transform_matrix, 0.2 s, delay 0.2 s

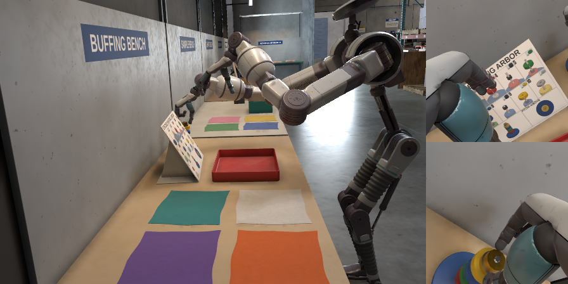R 1005 -158 173, 0 0 -100, 100 1 0, 25, tips 21 27 153, 22 89 155, 9 55 92. L 776 151 376, 0 0 -100, -100 0 0, 119, tips 22 14 152, 30 -130 154, 6 -130 154. Base. Camera 614 2005 586, 10 -96 -24, -99 -9 -5
right matrix: -0.011 1.000 -0.003 1.005 1.000 0.011 -0.003 -0.158 -0.003 -0.003 -1.000 0.173; gripper: 0.025; thumb: 0.021 0.027 0.153; index: 0.022 0.089 0.155; middle: 0.009 0.055 0.092
left matrix: 0.001 -1.000 0.000 0.776 -1.000 -0.001 0.002 0.151 -0.002 0.000 -1.000 0.376; gripper: 0.119; thumb: 0.022 0.014 0.152; index: 0.030 -0.130 0.154; middle: 0.006 -0.130 0.154
base: 0.000 0.000 0.000

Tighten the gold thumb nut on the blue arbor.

right matrix: -0.011 1.000 -0.003 1.006 1.000 0.011 -0.003 -0.158 -0.003 -0.003 -1.000 0.174; gripper: 0.018; thumb: 0.022 0.033 0.153; index: 0.023 0.084 0.155
base: 0.000 0.000 0.001
